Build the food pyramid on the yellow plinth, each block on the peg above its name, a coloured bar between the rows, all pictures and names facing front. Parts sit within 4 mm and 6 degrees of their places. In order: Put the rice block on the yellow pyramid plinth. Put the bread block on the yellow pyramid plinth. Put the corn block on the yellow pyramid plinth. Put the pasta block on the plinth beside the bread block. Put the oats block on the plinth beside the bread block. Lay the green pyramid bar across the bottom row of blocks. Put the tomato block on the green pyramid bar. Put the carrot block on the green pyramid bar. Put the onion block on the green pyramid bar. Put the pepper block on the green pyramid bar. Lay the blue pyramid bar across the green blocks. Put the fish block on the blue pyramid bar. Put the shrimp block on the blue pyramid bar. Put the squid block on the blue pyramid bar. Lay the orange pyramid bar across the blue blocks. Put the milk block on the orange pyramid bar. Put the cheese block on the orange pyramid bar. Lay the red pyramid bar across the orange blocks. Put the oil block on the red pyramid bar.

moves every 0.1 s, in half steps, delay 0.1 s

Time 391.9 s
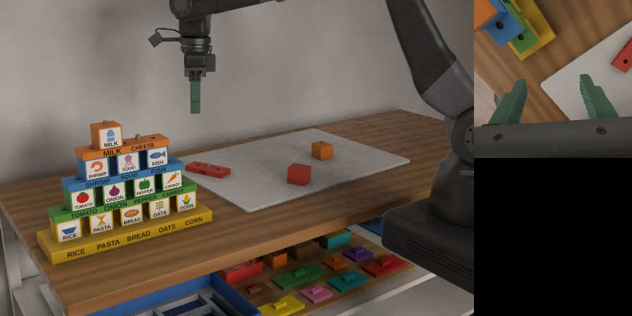C519 R479577552499600499495501600060e557485517

R592534586500538500500
R592536586502538499500
R591536584502538499500
R591536581499538498500
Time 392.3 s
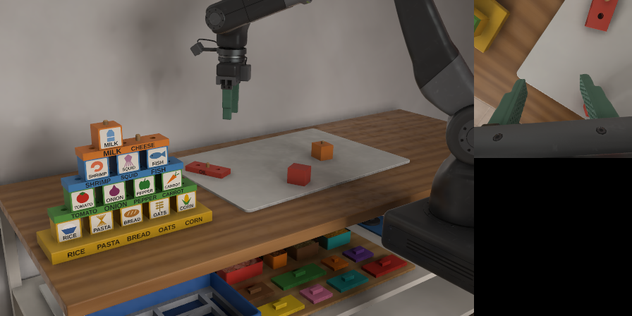C519 R498586571499600500525501597060e565481525

R592536583500538500500
R591536584502538499500
R591534584502538499500
R591536584502536499500
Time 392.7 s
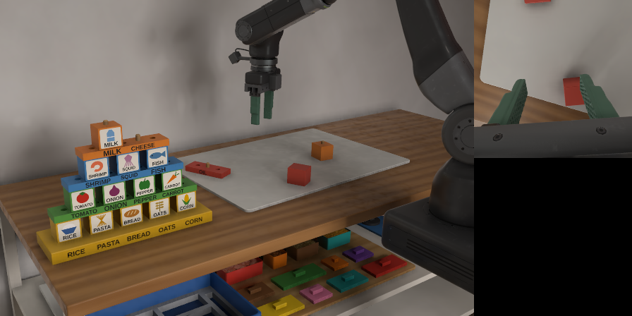C519 R518594590499600500552501585060e570481534

R591536584500536500500
R591536584500534500500
R591536584502534499500
R590538582501532497500
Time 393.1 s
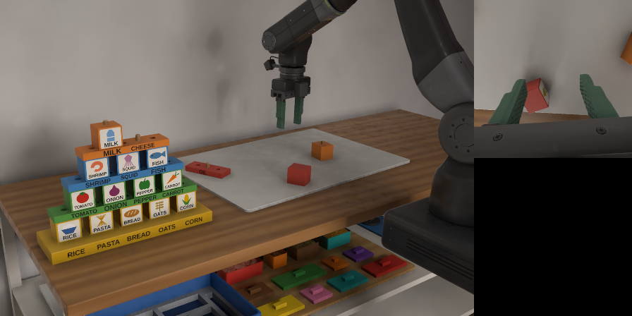C519 R538602609499600500573501568060e575484546

R588538581502530499500
R585538579502528499500
R579538573500524500500
R560536556500516500500
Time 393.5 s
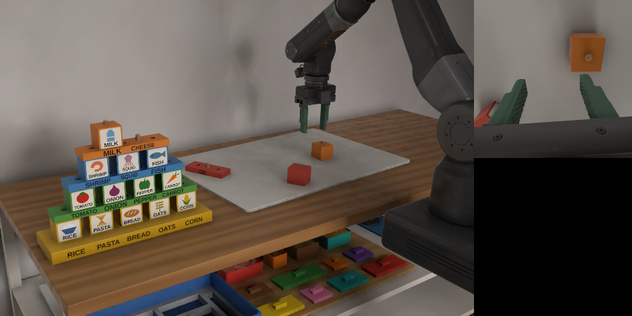C519 R557611627499600500587501550060e580489560

R540530536502508499500
R520516516
R507504503
hold
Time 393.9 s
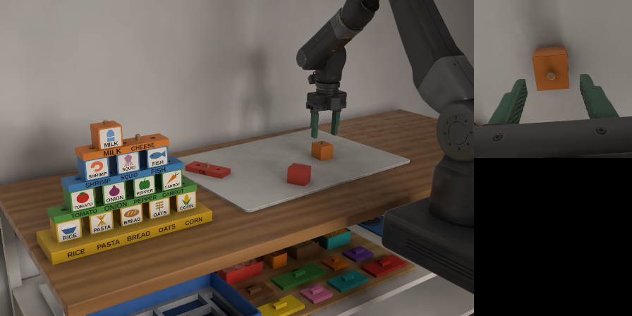C519 R565617634500600500589500545060e582494569

hold
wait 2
R498498497
R496498498
hold
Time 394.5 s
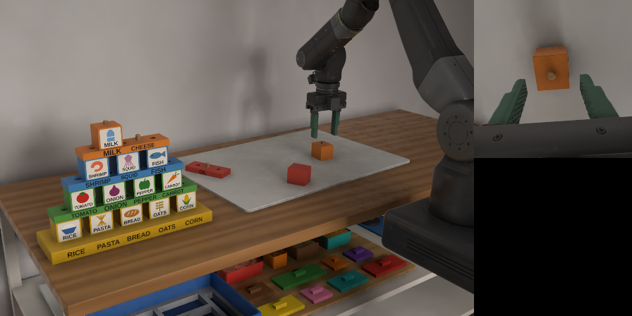C519 R564617634500600500589500545060e582494569

hold
hold
R499514498
R500532500
R500542500
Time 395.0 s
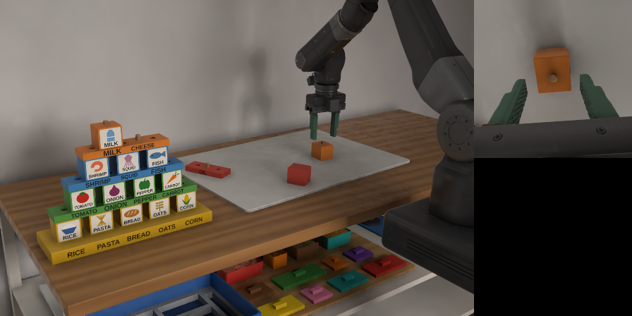C519 R564619634500600500589500545060e582495569

R500542500
R501534497
R501526497
hold
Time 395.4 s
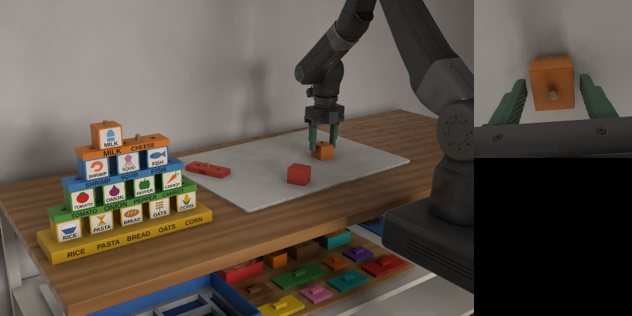C519 R564628634500600500589500545060e579500573

hold
R501498497
R501500497
hold
hold
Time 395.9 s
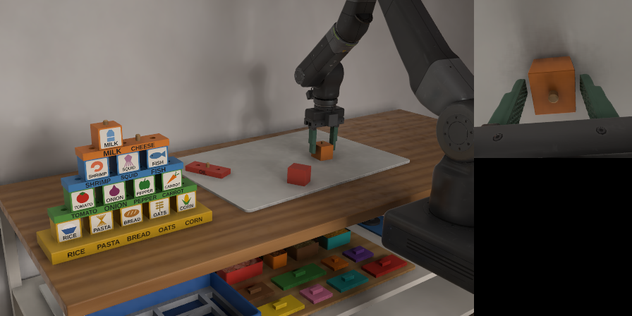C519 R564629634500600500589500545060e579501574

R502498499500500500460
R502498499500500500460
R501498497500500500460
hold
R499498498500500500460
R500498500500500500490
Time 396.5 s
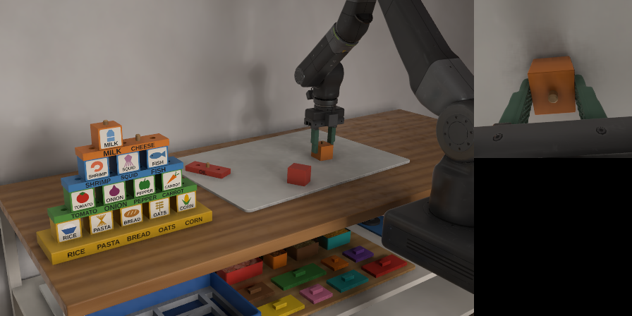C519 R564629634500600500589500545043e579501574

R498488497500500500490
R496470493500500500490
R484456479500504500500
R466448462500510500500
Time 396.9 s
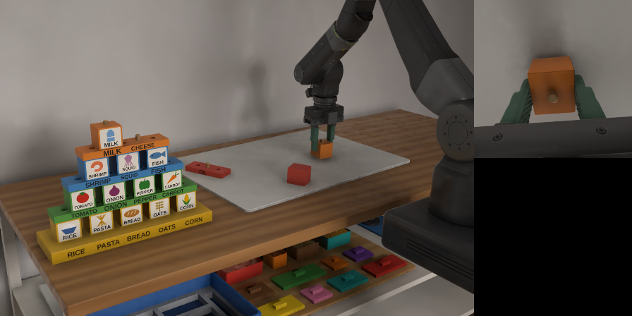C519 R563626634500600500589500545043e579499573

R447444444500516500500
R430446429500522500500
R420448418500526500500
R415452414500530500500
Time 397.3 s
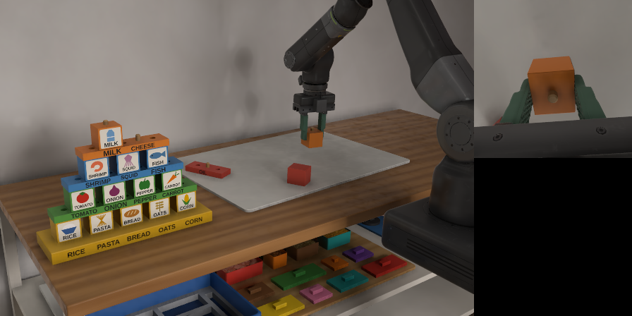C519 R552614623500600500594500534043e577491561

R414456413500532500500
R413458411498532501500
R413458411499534503500
R414460413498536501500
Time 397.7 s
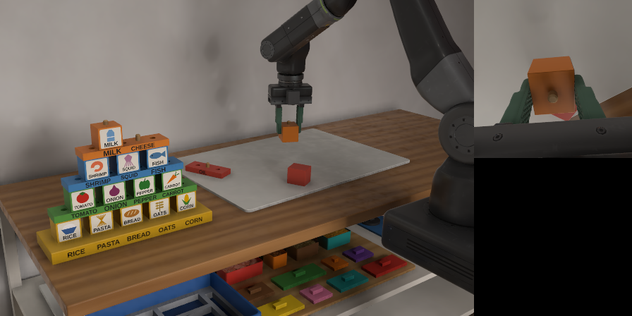C519 R533605604500600501599500511043e572485546

R414460413498536501500
R414460413500536500500
R416458411500536500500
R414458413499538503500
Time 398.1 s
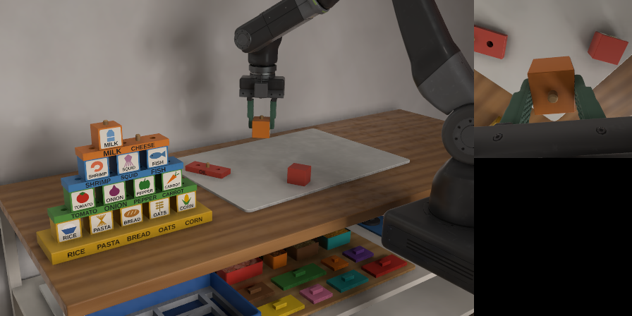C519 R513596584501600500599500484043e568482533

R414458413499538503500
R414458413500536500500
R416460411500536500500
R416460411498536501500
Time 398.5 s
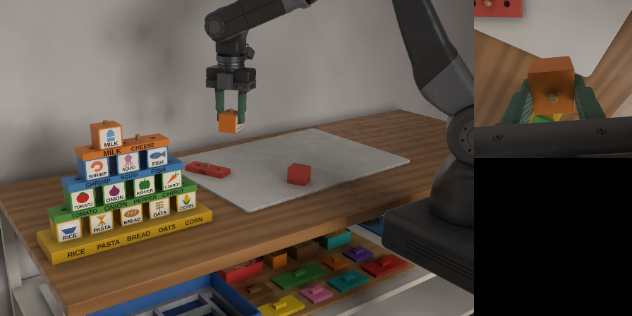C519 R494587565501600501590500457043e563482523

R414458413498534501500
R414458413498534501500
R416460411499532503500
R416462411501530502500
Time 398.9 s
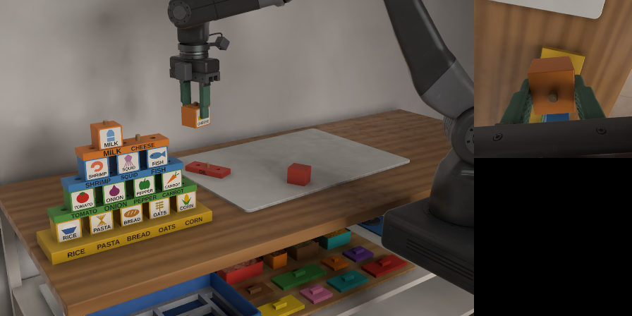C519 R474578545501600500575500434043e555486515

R417466413500528500500
R419474417498526501500
R432490429498520501500
R454512451
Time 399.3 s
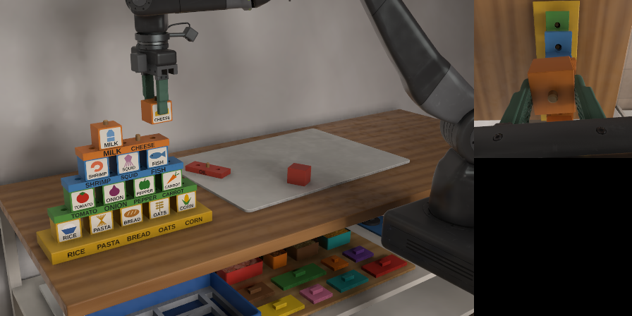C519 R455571526501600500559500419043e544494506

R476518475501504502500
R493508490
hold
hold
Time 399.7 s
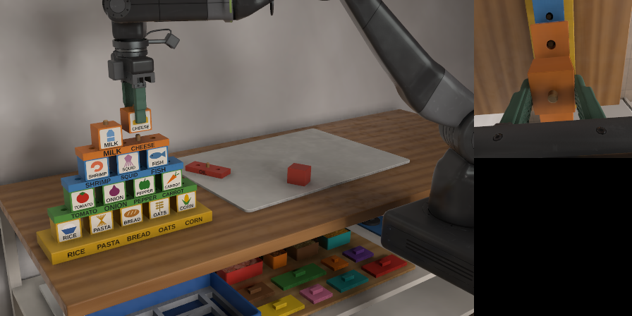C519 R448574519500600501555500417043e538500503

hold
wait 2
R507498503
hold
hold
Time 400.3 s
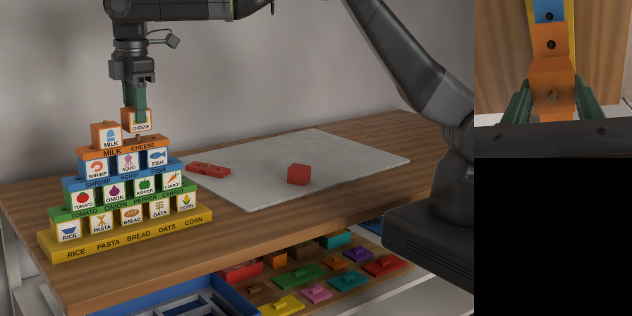C519 R448574519500600501555500417043e539500503

hold
R503504498
R503510498500498500500
R503514501
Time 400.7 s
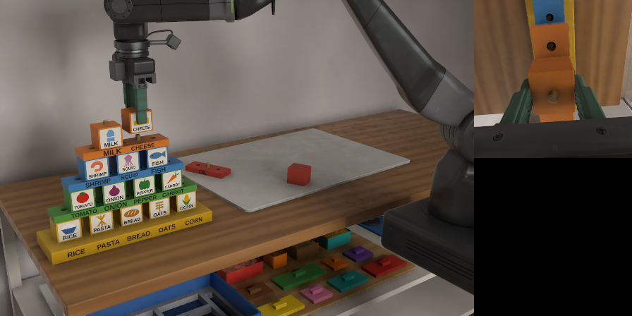C519 R448575519500600501555500417043e539500503

R503514501
R503512501
R503512498
R503510498
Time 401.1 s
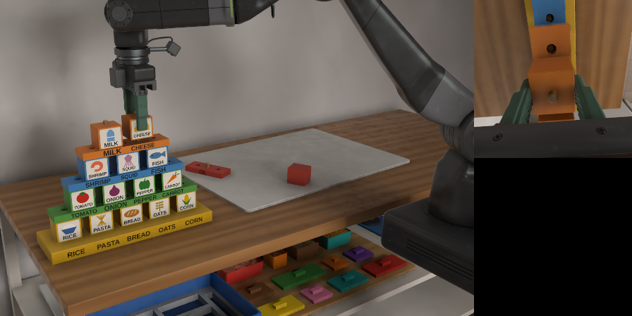C519 R448578519500600501556500417043e538500503

R503508501
R503504501
hold
hold
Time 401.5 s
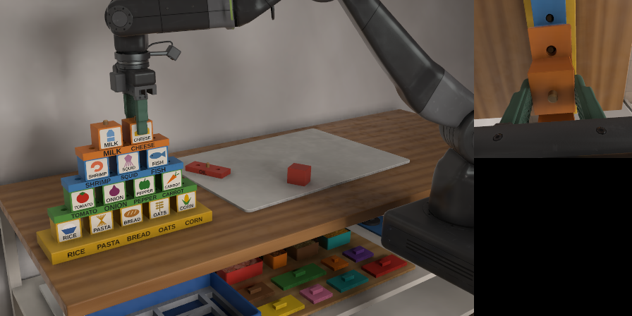C519 R448580519500600501556500417043e538501503

R502498499500500500517
hold
hold
R504500499
hold
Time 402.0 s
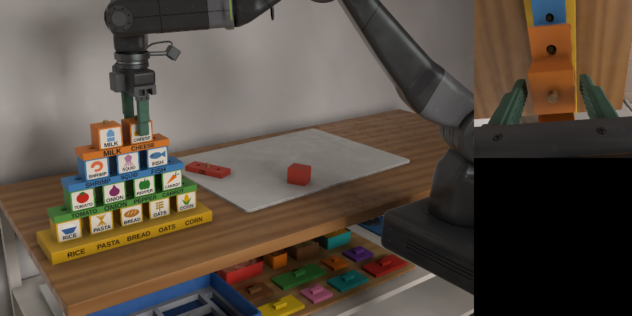C519 R448580519500600501556500417060e537501503

hold
R503482501
R503456501
R507430510500496500500
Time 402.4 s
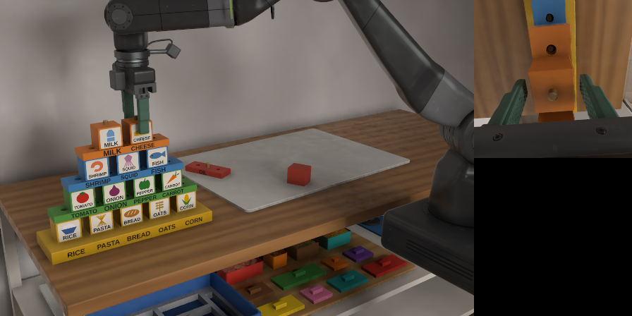C519 R448578519500600501556500417060e538501503

R513412527500488500500
R525432553498474501500
R535482580500456500500
R539526596500444500500
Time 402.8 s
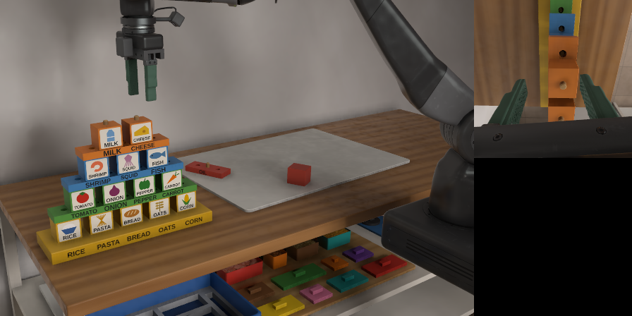C519 R452563528500600500568500426060e541497506

R537548593500440500500
R535554587501436502500
R535554582501434502500
R535554580500434500500
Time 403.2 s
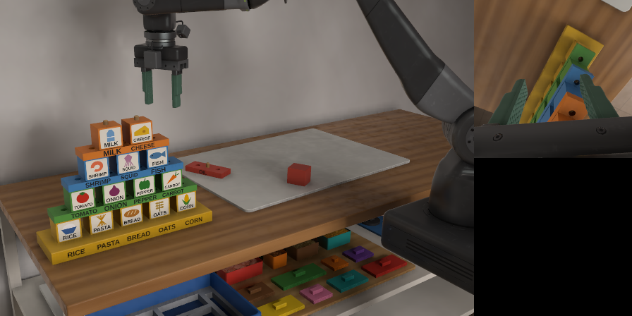C519 R459574548499600500594501465060e544495516

R534556578500434500500
R534558578500432500500
R534558578502432499500
R532556579502434499500
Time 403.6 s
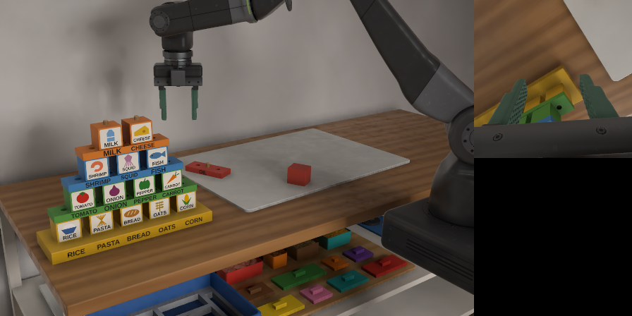C519 R466587566500600499599500516060e544497525

R532556579501434502500
R534560581501434502500
R535560582500436500500
R534562581500440500500
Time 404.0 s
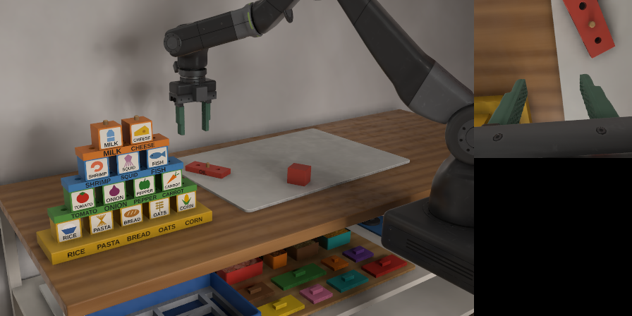C519 R473601584500600500579501562060e543502535

R533562576500446500500
R530554564503460501500
R521544546503476501500
R512528526
